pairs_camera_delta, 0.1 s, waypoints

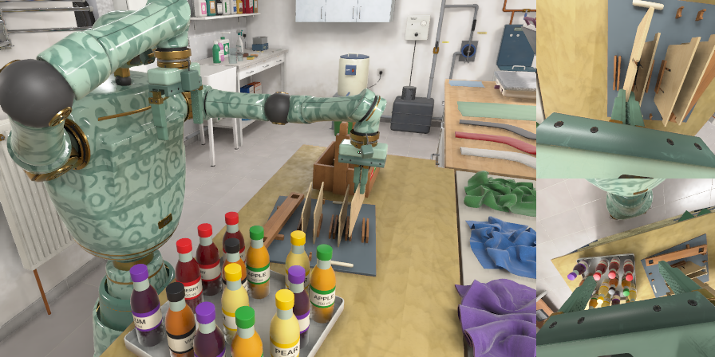R -180 -110 799, 2 91 42, 42 -39 82, 110. L 235 25 986, 2 91 42, -93 -14 34, 3. Base. Camera 1440, -2 -91 -42

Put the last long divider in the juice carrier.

R: position x=+1 y=+0 z=+1 | L: position x=+37 y=-68 z=+57 rotation rx=+0.1 ry=-0.1 rz=+0.1 grip=-3
